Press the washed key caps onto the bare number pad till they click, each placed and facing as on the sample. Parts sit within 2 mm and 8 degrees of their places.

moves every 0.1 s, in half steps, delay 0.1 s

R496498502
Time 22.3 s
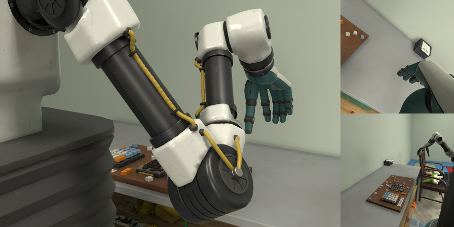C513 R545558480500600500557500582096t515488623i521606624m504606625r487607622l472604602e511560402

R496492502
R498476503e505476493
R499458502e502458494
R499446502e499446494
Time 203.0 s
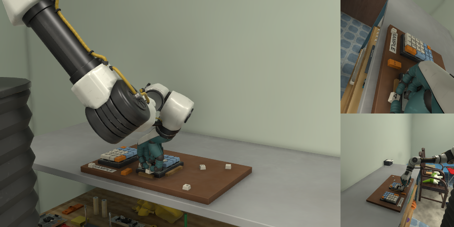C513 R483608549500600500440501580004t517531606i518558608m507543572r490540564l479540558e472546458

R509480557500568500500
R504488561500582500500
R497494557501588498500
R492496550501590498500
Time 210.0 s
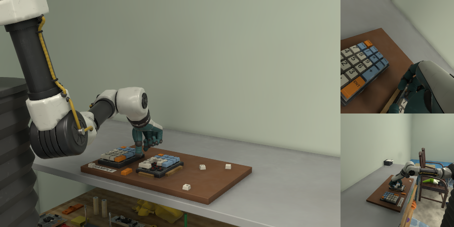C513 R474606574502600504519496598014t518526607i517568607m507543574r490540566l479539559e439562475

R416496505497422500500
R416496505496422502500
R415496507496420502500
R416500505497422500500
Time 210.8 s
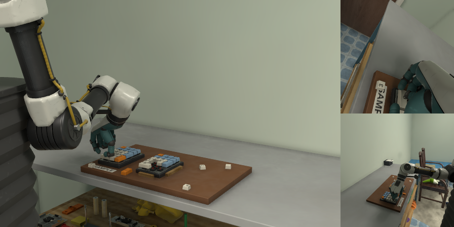C513 R442610576500600500425500566014t517526606i517568607m507543574r490540566l479539559e432561489

R463526501500466500500
R480516501500482500500
hold
hold
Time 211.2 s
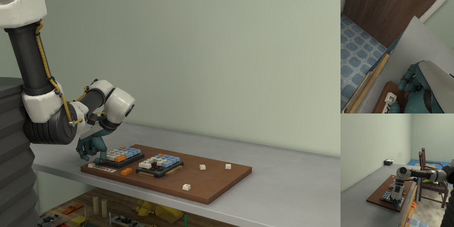C513 R437614576500600500415500553014t517526606i517568607m507543574r490540566l479539559e430560493

hold
R498504499500502500500t501504500i501495500
R500510497500504500500
hold
R500502497t500502500i500495500
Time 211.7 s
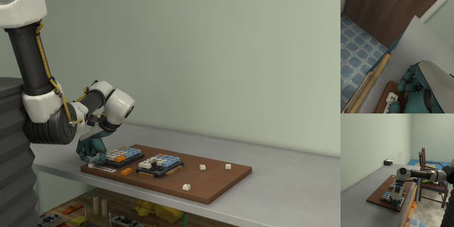C513 R437615576500600500416500554009t518530607i518563607m507543574r490540566l479539559e430561493

Rt500502500
Rt500502500i500495501
Rt500503500i501495500
Rt500503500i501495500
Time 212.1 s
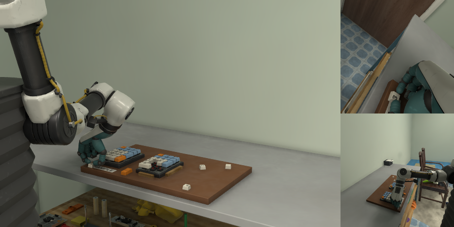C513 R437616576500600500416500554004t518532607i518559608m507543574r490540566l479539559e430561493

Rt500500499i500499499
Rm499500499r500500499l500501499
hold
Rr500500498
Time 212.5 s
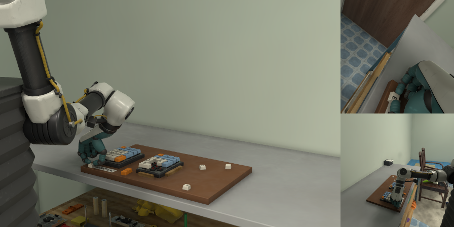C513 R437616576500600500416500554004t518531606i518558608m506543573r490540566l479539559e430561493

hold
hold
R497482500
R500466500500502500500
R508458503500512500500
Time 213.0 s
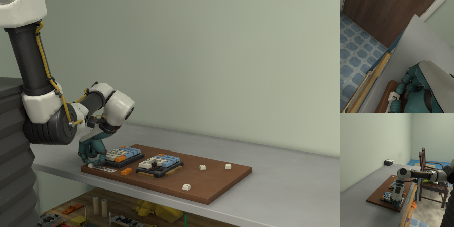C513 R437614576500600500416500554004t518531606i518558608m506543573r490540564l478540558e430561492

R519460504500524500500
R536466508500544500500
R549474510500562500500
R558484508500574500500
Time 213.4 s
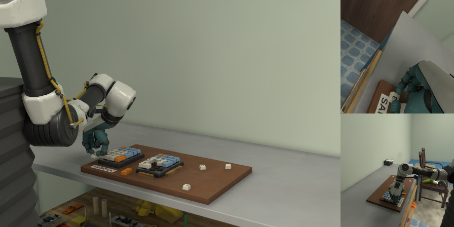C513 R442607577500600500430500571004t518531606i518558608m506543573r490540564l478540558e432561488

R558492504500578500500
R556496497501580498500
R553498493500582497500
R551498487500582497500
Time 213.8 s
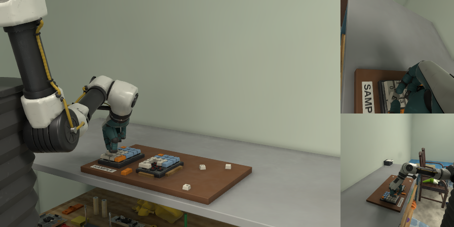C513 R454606577500600500476500597004t518531606i518558608m506543573r490540564l478540558e431563481

R551498482501582498500
R553498476501582498500
R554498472500582500500
R552498468498580499500
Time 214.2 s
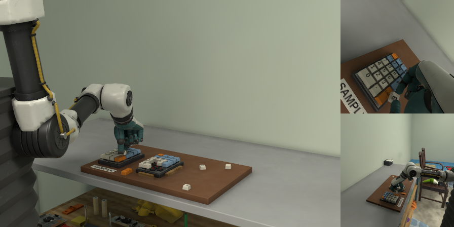C513 R465606573499600500532500595004t518531606i518558608m506543573r490540564l478540558e427564477

R552500463498580499500
R551500462498580499500
R549498461498580499500
R541498470498582499500
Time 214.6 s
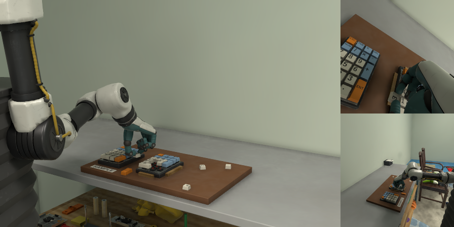C513 R476606566499600501576501565004t518531606i518558608m506543573r490540564l478540558e427564477

R530498477497584498500
R522498486497584498500
R518498488498584499500
R518498488498584499500m500500499l501500499
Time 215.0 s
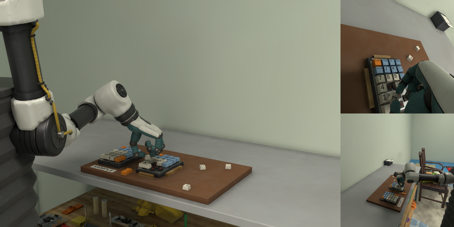C513 R482606562500600501599500514004t518531606i518558608m506543573r490540564l478540558e426563486

R518498488498582499500
R517500490497576500500
R515502493497570500500
R511504495497548500500
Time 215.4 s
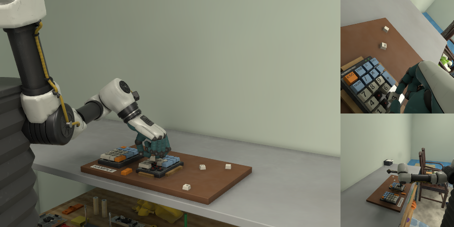C513 R486606560500600501592500460004t518531606i518558608m506543572r490540564l479540558e430559498

R504504498498528499500
R500502497
R498498499
hold
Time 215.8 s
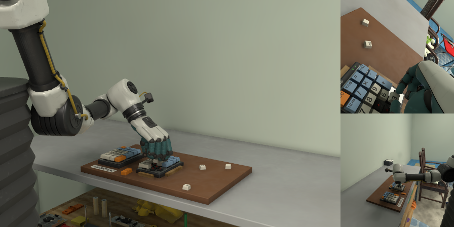C513 R487607560500600500583500444004t518531606i518558608m506543572r490540564l479540558e432558501

hold
R498498499
R498500496
R498502496
R498506496
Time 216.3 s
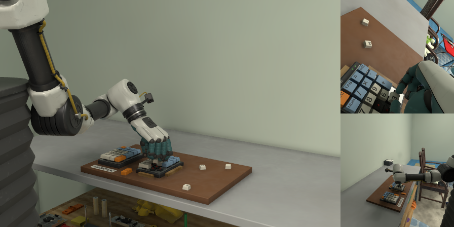C513 R487608559500600500583500445004t518531606i518558608m506543572r490540564l479540558e432558500

R498508499
R498508499
R497504500
R498502499
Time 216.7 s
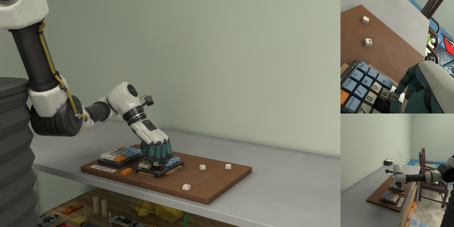C513 R487610559500600500583500445004t518531606i518558608m506543572r490540564l479540558e432558500

R498500499t500501500
hold
hold
hold
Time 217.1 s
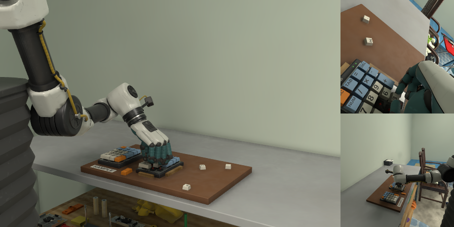C513 R487610559500600500583500445004t518532606i518558608m506543572r490540564l479540558e432558500

hold
Rt500499500i500501500
Rt500496500i500503500
Rt499494500i499506500
Rt500492501i499508500m500500501r500500501l500500501
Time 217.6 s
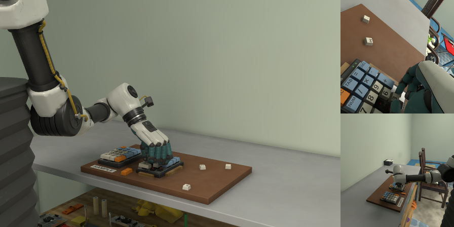C513 R487611559500600500583500445007t518530606i518560608m506543572r490540564l479540558e432558500

Rt500498500m500500502r500500502
hold
Rl500499501
R497494500
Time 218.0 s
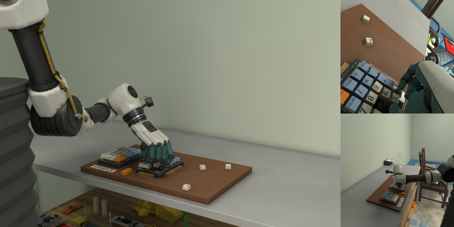C513 R487611559500600500583500445014t517526606i517567608m506543574r490540566l479539559e432558500

R497492500
R497488500
R498486499
hold
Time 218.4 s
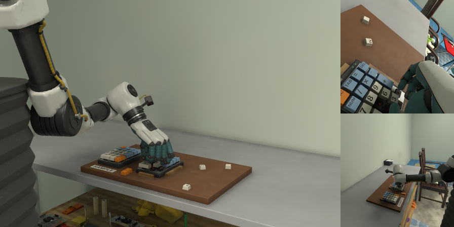C513 R487609559500600500583500445014t517526606i517567608m506543574r490540566l479539559e432558500

hold
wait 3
R509496494498500496500
R517498490496500492500
R518500491494500491500
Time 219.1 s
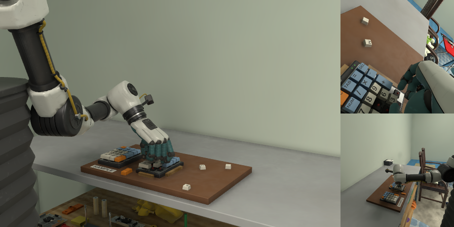C513 R489609558502600499583498445014t517526606i517567608m506543574r490540566l479539559e432558500

R511502495
R504502498
R500504497
R497504498
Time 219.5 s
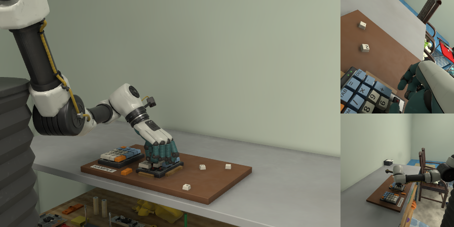C513 R491610558505600497583494445014t517526606i517567608m506543574r490540566l479539559e433558501

R497504498500504500500
R496502495500518500500
R495502494498528499500
R496502495498524499500t500499501
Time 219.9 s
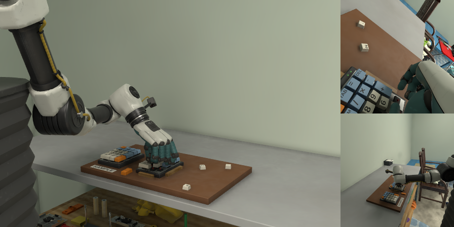C513 R491610557505600497579494439013t517527606i517567608m506543574r490540566l479539559e434557503

hold
R497498498t500499502
R496494499499498502500
R487492505504484505500
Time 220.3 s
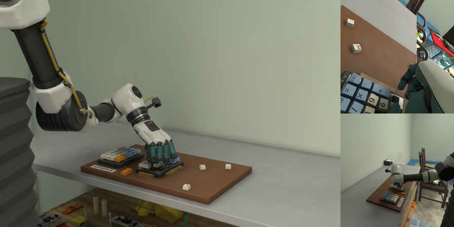C513 R490610557505600496574494433013t517527606i517567608m506543574r490540566l479539559e434556504

R476492513508472510500
R479492510507476507500
Rt500500499
R496496499500498500500
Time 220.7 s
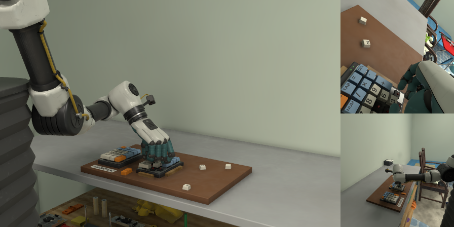C513 R487609559500600500583500444014t517526607i517567608m506543574r490540566l479539559e432558500

hold
hold
R509498494496500495500
R518498491494500491500
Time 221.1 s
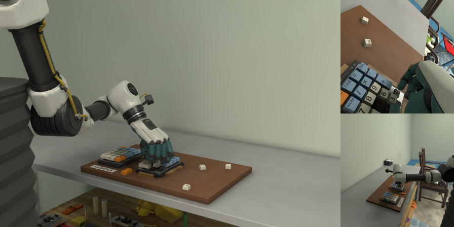C513 R487609559500600500583500444014t517526606i517567608m506543574r490540566l479539559e432558500

R518500491496500492500
R512502494499500494500
R505506496500500497500
R500512497
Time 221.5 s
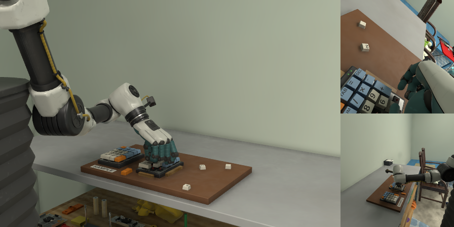C513 R491610557505600497583494444014t517526606i517567608m506543574r490540566l479539559e433558500

R498516499
R497518498
R500516497t501499502
hold
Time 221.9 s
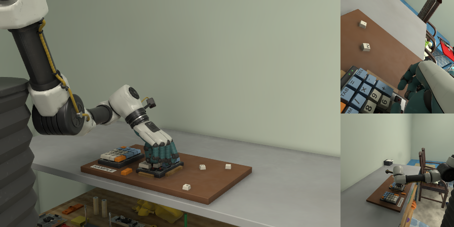C513 R491611558505600498583494444013t516528604i517567608m506543574r490540566l479539559e433557501

Rt502498503
R499514494
Rt503497504
R499508494
R499494494t503497505
R503484492t503497505
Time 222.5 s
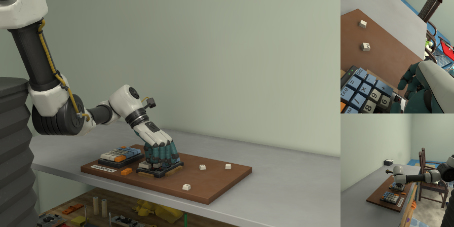C513 R491610557505600498583495444014t518527606i517567608m506543574r490540566l479539559e433558500

R505478489t502497504
R514478473500498500500t501499501
R527482448502496501500t499501498
R541492424502494504500t498502497
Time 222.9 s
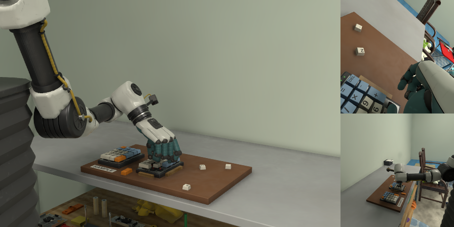C513 R494607552504600498584495445016t519524609i517567608m506543574r490540566l479539559e436559495

R552502412502494504500
R555514411502494504500t499501499
R551526416502496504500
R539530434502496504500
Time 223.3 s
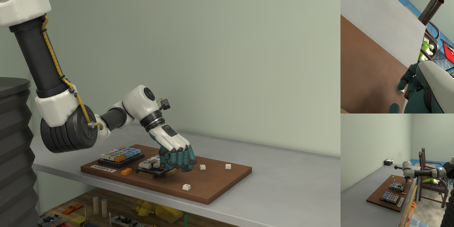C513 R505610535501600499586499449014t517526607i517567608m506543574r490540566l479539559e446560477

R523526457
R509514480
R502506494
hold
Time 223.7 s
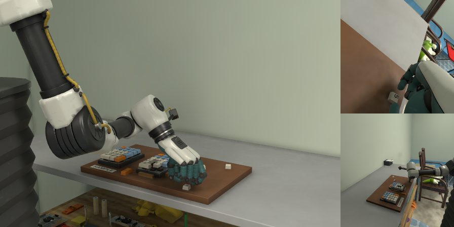C513 R508614529500600500586500450014t517526607i517567608m506543574r490540566l479539559e449560471

hold
hold
R500504497t500505500i500495500
R500510497500498500500
Ri501495500
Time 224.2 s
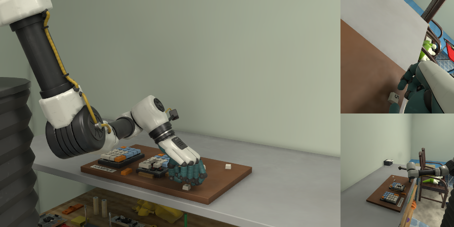C513 R508615529500600500586500449011t517528607i517565608m506543574r490540566l479539559e448560471

Ri501495500
R498498499t500501500i501495500
Rt500502500i500495500
Rt500503500i500495500
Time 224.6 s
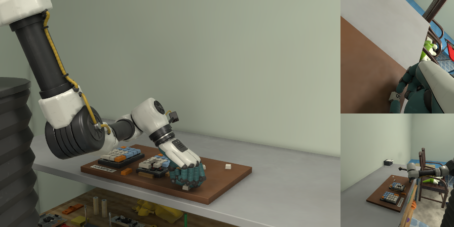C513 R508616529500600500587500450005t517532607i519559608m506543574r490540566l479539559e448560470

Rt500499499i500499499
Rt500500499m500500499r500500499
Rl500501499
Rt500501500i500498500
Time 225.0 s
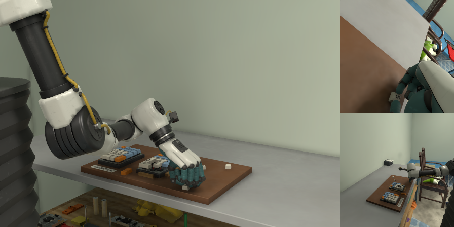C513 R508616529500600500587500450004t517531606i518558608m506543573r490540565l479539559e448560470

Rm500500499r500500499
hold
Rl500500499
hold
R498492503500498500500
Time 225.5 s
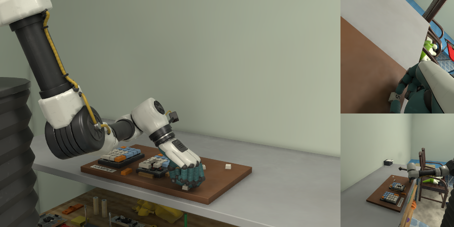C513 R508616529500600500587500450004t517532607i518558609m506543572r490540564l478540558e448560470

R497480508500492500500
R497474518500476500500
R495476531500454500500
R493484539500436500500
